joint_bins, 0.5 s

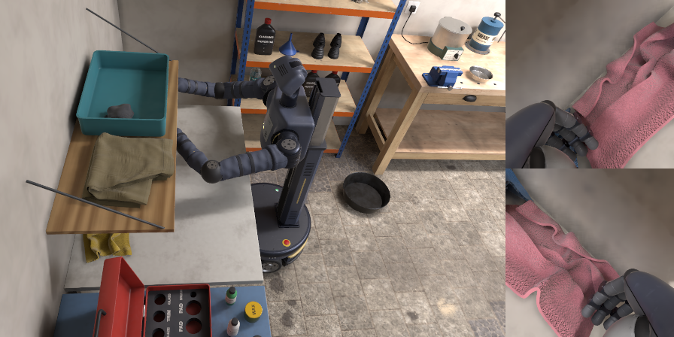R joints 56 30 -36 83 39 -69 16, 712 -211 835, 21 4 -98, 95 21 21, 32, tips 15 23 124, 21 71 125, 4 70 125, -12 71 122, -28 73 109. L joints 84 18 -86 76 45 -59 57, 711 16 834, 21 -5 -98, -96 19 -22, 32, tips 15 -23 125, 21 -70 125, 4 -71 125, -12 -71 122, -28 -74 109. Torso joints 527. Base. Camera 493 1382 2204, -16 -66 -73, -99 10 13

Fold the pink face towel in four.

137 121 125 108 132 125 120 88 128 128 128 128 128 128 128 128 128 128 128 128 128 128 128 129 118 130 104 145 129 108 85 128 128 128 128 128 128 128 128 128 128 128 128 128 128 128 128 128 128 128
